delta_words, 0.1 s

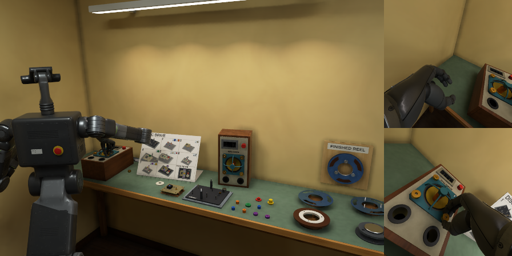R -586 682 1883, -1 100 1, 29 0 96, 14, tips 14 32 124, 24 61 126, 6 61 125, -10 43 56, -22 42 51. L -887 615 1845, 64 71 30, 42 0 -91, 29, tips 15 -25 124, 24 -68 125, 6 -69 126, -10 -40 66, -21 -39 60. Base. Camera 836, -1 26 96, 100 2 0

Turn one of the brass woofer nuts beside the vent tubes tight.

R up 1 away 2 cw 2 close 14t503513496i499493497m500495498r500500500l500500500 L right 0 open 1t500501500m500500500r500500499l500500500 B500500500
